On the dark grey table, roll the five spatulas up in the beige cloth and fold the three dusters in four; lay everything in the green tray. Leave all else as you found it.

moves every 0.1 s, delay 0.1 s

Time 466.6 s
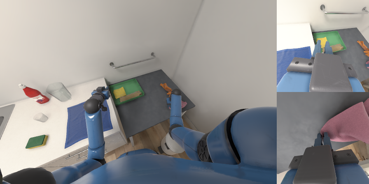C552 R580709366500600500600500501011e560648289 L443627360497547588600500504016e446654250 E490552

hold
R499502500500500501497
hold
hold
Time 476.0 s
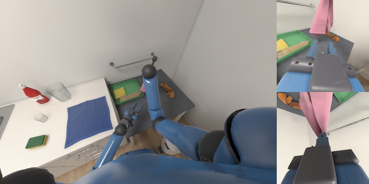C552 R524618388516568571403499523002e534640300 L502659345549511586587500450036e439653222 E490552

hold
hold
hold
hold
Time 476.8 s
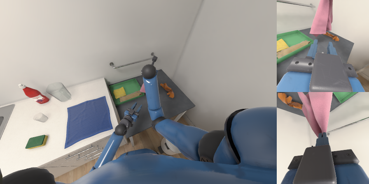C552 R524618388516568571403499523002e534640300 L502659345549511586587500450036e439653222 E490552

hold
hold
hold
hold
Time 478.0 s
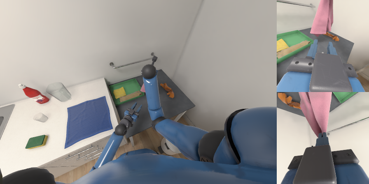C552 R524618388516568571403499523002e534640300 L502659345549511586587500450036e439653222 E490552

hold
hold
hold
hold
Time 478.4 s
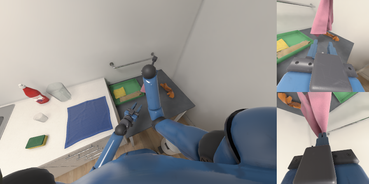C552 R524618388516568571403499523002e534640300 L502659345549511586587500450036e439653222 E490552

hold
hold
hold
hold
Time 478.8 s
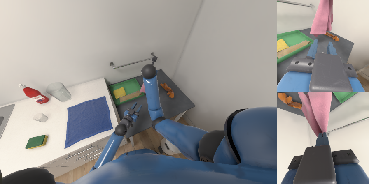C552 R524618388516568571403499523002e534640300 L502659345549511586587500450036e439653222 E490552

L507500503500501500492
L513500507
L520500511499501501500
L525501514
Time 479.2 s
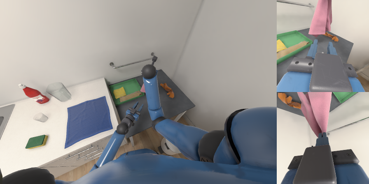C552 R524618388516568571403499523002e534640300 L506659347550511586586500449031e440654224 E490552

L528501516498500501500
L528501515
L527501515499501501500
L526501517498501501500
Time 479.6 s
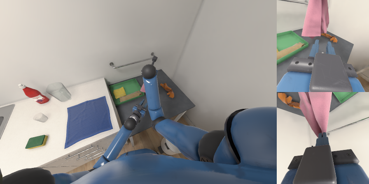C552 R524618388516568571403499523002e534640300 L518660353550513585586500449028e445655235 E490552

L523501520
L521501523
L520501524499501501500
L519501523498501501500
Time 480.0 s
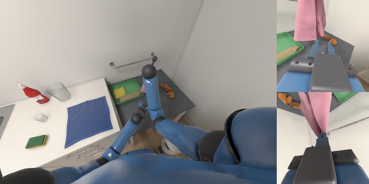C552 R524618388516568571403499523002e534640300 L529660363551515585586500448028e453654246 E490552

L515501518
L511500512
L506500506
hold
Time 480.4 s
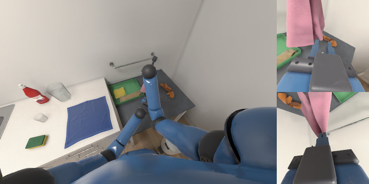C552 R524618388516568571403499523002e533640300 L535661370551517584585500448028e459652255 E490552

hold
hold
hold
L502501504
L504501508
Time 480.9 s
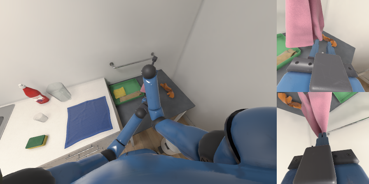C552 R524618388516568571403499523002e534640300 L535661371551517584585500448028e459651255 E490552

L506502512
L508503516
L509503517
L509502517
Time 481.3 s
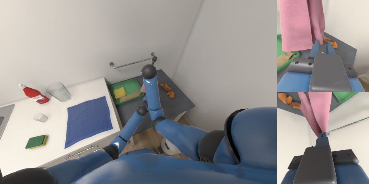C552 R524618388516568571403499523002e534640300 L538662377551517584585500448028e462650260 E490552

L507502514
L504502509
L502500504
hold
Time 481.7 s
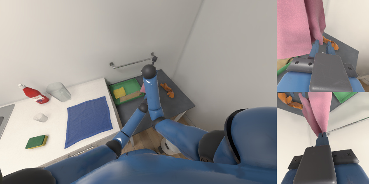C552 R524618388516568571403499523002e534640300 L541663382551517584585500448028e466647266 E490552

hold
hold
hold
hold
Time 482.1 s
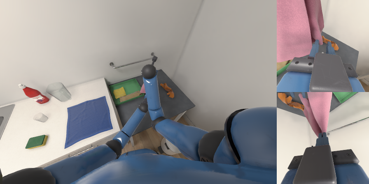C552 R524618388516568571403499523002e534640300 L541663382551517584585500448028e466647267 E490552

L500500500500500501496
hold
L500499500500500500500
hold
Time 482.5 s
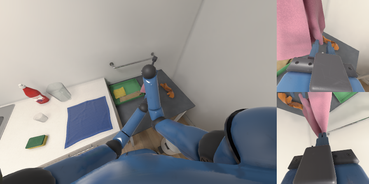C552 R524618388516568571403499523002e534640300 L541663382551517584585500448028e466647267 E490552

hold
L500500500500500500496
hold
L500500499500500500496
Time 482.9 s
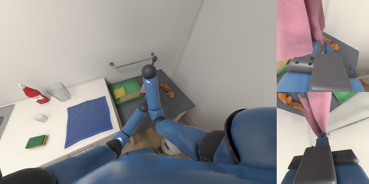C552 R524618388516568571403499523002e534640300 L541663382551517584585500448020e466647267 E490552

hold
L500500500500500500496
hold
L500499500500500500497
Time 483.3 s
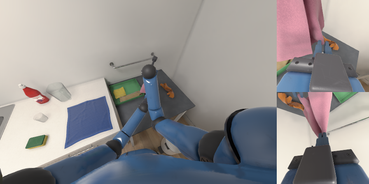C552 R524618388516568571403499523002e534640300 L541663382551517584585500448012e466647267 E490552

hold
L500500499500500500497
hold
hold
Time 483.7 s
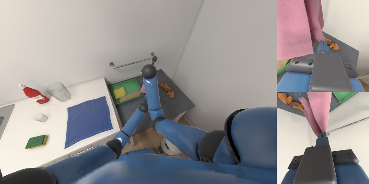C552 R524618388516568571403499523002e534640300 L541663382551517584585500448000e466647267 E490552

hold
hold
hold
hold
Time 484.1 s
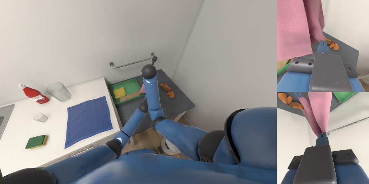C552 R524618388516568571403499523002e534640300 L541663382551517584585500448000e466647266 E490552

hold
hold
hold
hold
hold
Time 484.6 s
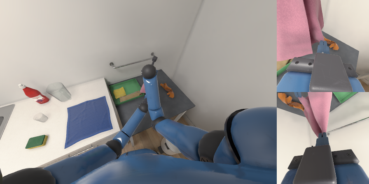C552 R524618388516568571403499523002e534640300 L541663382551517584585500448000e466647266 E490552

hold
hold
hold
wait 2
R499500505499502501490 L497498495500500500536
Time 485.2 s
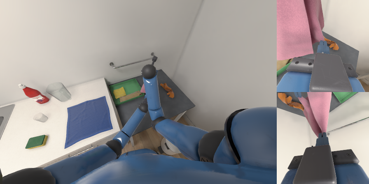C552 R524618388516568571403499523002e534640300 L541663382551517584585500448000e466647266 E490552

R497500511498504503500 L493497489
R495500517497506506500 L489497482
R494500520497507508500 L486496479
R495500518497508508500 L484496484501499500500
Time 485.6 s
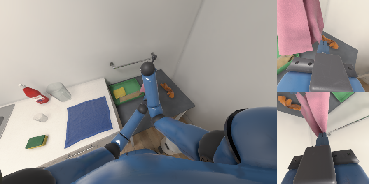C552 R523618393517571568404495528002e532637304 L538662378551518584585500448004e463649262 E490552

R496499514496508508500 L482498491501497499500
R496499513496508508500 L481499494501497499500
R496499513496508508500 L481499495501497500500
R496499512496508508500 L481499495501496500500
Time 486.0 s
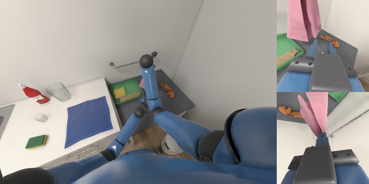C552 R521618400516577562410486540002e531631312 L530661372549516586587500451036e458652255 E490552

R496499512497508508500 L481499494501496499500
R497499512497509508500 L481499494500497499500
R496499511496509509500 L481499495500497500500
R496499511496508509500 L482499495501496500500
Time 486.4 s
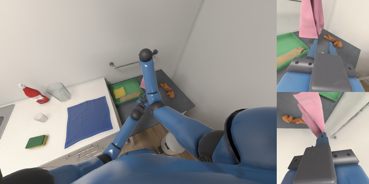C552 R520618406514582556418478553002e530625318 L522661370544515588589500455036e454653250 E490552

R496499512497508508500 L482500495501496499500
R496499512497508508500 L481500497501497499500
R496499510496508508500 L480500499501498500500
R497499509496508508500 L481500503
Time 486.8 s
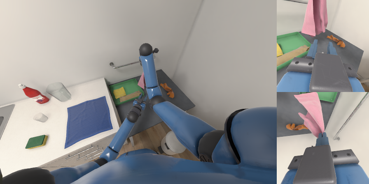C552 R518618411509586549429471564002e530619324 L513661368540514591592500460036e451654245 E490552

R497499508497509508500 L481500506
R497500507497509509500 L480501507
R497499507496508509500 L480501507
R497499507496508508500 L480501508
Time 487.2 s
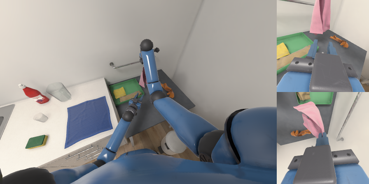C552 R516618415504590544442467574002e531613328 L505661370539514591592500460036e449654244 E490552

R497499507496508508500 L480501508
R496500507496508508500 L480502508
R496499507497509508500 L481501507
R497499507497509508500 L481501507
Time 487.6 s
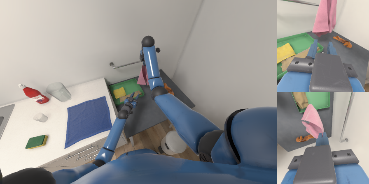C552 R515618418498593537455466583002e532608332 L496662374539514591592500460036e448654244 E490552

R497499507496508508500 L481501507
R498499506497506507500 L484501506
R498499504498505505500 L489501504
L494501502
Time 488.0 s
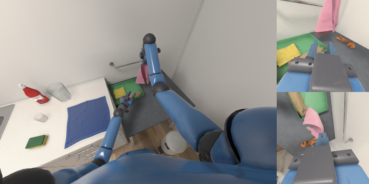C552 R514618421491594533469466589002e534603334 L488662377539514591592500460036e448654245 E490552

L498500500
hold
hold
hold
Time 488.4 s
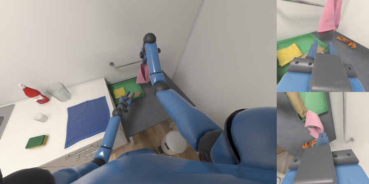C552 R513618422490594533472466590002e534602335 L487663377539514591592500461036e448654245 E490552

hold
hold
hold
hold
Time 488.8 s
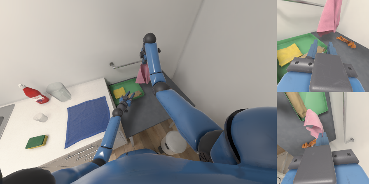C552 R513618421490594533472466590002e534602335 L487663377539514591592500461036e448654245 E490552

hold
hold
hold
hold
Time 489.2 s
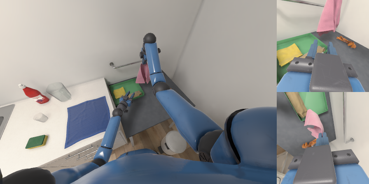C552 R513618421490594533472466590002e534602335 L487663377539514591592500461036e448654245 E490552

hold
hold
hold
hold
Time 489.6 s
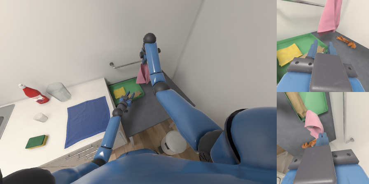C552 R513618421490594533472466590002e534602335 L487663377539514591592500461036e448654245 E490552

hold
hold
hold
hold
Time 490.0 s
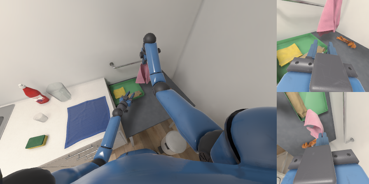C552 R513618421490594533472466590002e534602335 L487663377539514591592500461036e448654245 E490552

hold
hold
hold
hold
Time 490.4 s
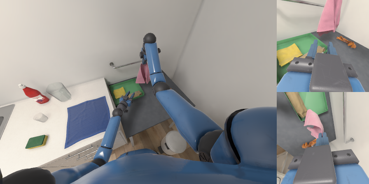C552 R513618421490594533472466590002e534602335 L487663377539514591592500461036e448654245 E490552

hold
hold
R501500499500501499500 L502500500
R503500498500503496500 L505500500
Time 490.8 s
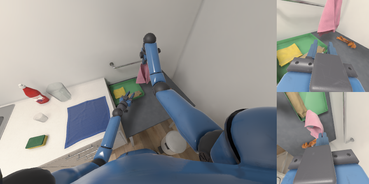C552 R513618421491594533472466590002e534602335 L487663377539514591592500461036e448654245 E490552

R504499497500504493500 L508501500
R504499497501504492500 L510501500
R505499497501504491500 L511501500
R506500497500504491500 L511501500
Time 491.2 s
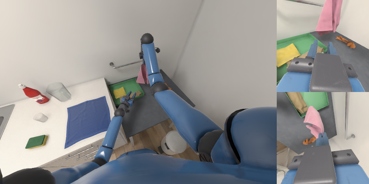C552 R515618420502594534474468591002e532603334 L491663377539514591592500461036e448654246 E490552

R505499496500504491500 L511501500
R505499496501505491500 L511501500
R505500496501505491500 L511501500
R505500496500504491500 L511501499
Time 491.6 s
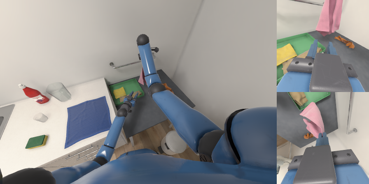C552 R518618419517593534476471592002e528603333 L495664377539514591592500461036e449654247 E490552

R505499496500504491500 L511502499501500500500
R505498497500505491500 L511502500
R505499497500505491500 L511501500
R505499496501504491500 L511501500
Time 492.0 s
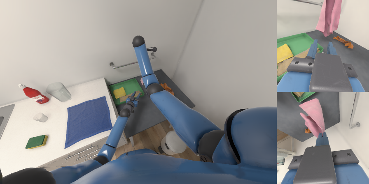C552 R520617418532589532478474594002e525603332 L500665377539513591592500461036e450654248 E490552

R505499496501504491500 L511502500
R505499496500504491500 L511501500500500499500
R505498496500505491500 L511501499
R505498496501505491500 L511501499
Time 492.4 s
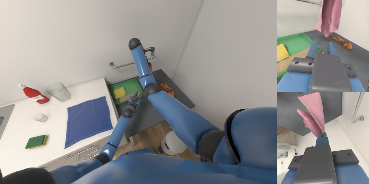C552 R522617416546584530480476595002e522603331 L505665377539512591592500461036e451653250 E490552

R505498496501504491500 L511501500
R505499495500504492500 L511501500
R504499496500504493500 L509501500
R503499498500503495500 L506501500
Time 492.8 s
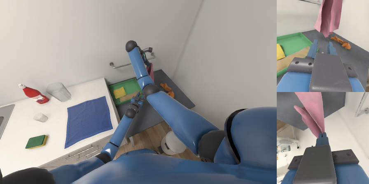C552 R524616414558577528483478596002e519603330 L510666377539512591592500461036e453653251 E490552

R501499499500501497500
L501500499
hold
hold
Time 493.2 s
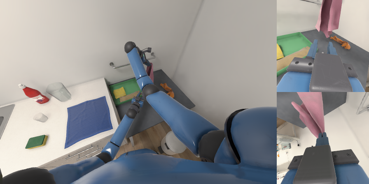C552 R524616414561574527484478596002e519602330 L511666377539513591592499461036e453653252 E490552

hold
hold
L500500500
hold
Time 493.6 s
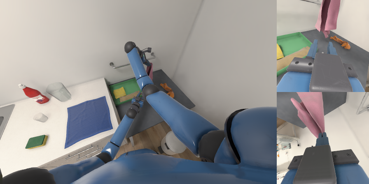C552 R524616414561574527484478596002e518602330 L511666377539513591592500461036e453653252 E490552

hold
hold
hold
hold
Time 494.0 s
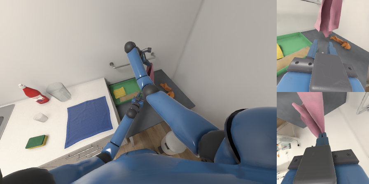C552 R524616414561574527484478596002e519602330 L511666377539513591592499461036e453653252 E490552

hold
hold
hold
hold
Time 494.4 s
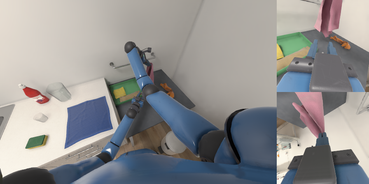C552 R524616414561574527484478596002e519602330 L511666377539513591592500461036e453653252 E490552

hold
hold
hold
hold
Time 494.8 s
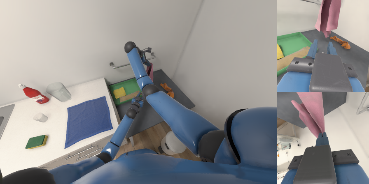C552 R524616414561574527484478596002e519602330 L511666377539513591592500461036e453653252 E490552

hold
hold
L501500505501500500490
L501500511501501500500
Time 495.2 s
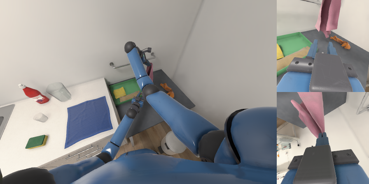C552 R524616414561574527484478596002e519602330 L511666378539512591592500461036e453653252 E490552

L501500517500502500500
L501500521500502500500
L501501521501502500500
L501501519501503500500
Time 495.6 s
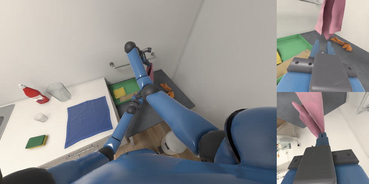C552 R524616414561574527484478596002e519602330 L512667386541512590591500458026e456651258 E490552

L501500518500503500500
L501500519500503500500
L501501518501502500500
L501501516501502500500
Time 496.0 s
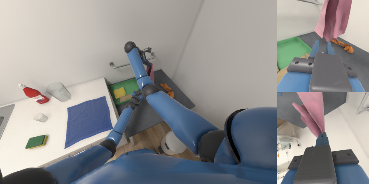C552 R524616414561574527484478596002e519602330 L512667394545511589589500455026e458648267 E490552

L501500513
L500499507
L500500502
hold
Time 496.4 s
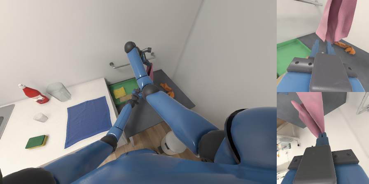C552 R524616414561574527484478596002e519602330 L512667398546510588589500453026e459646273 E490552

hold
hold
hold
hold
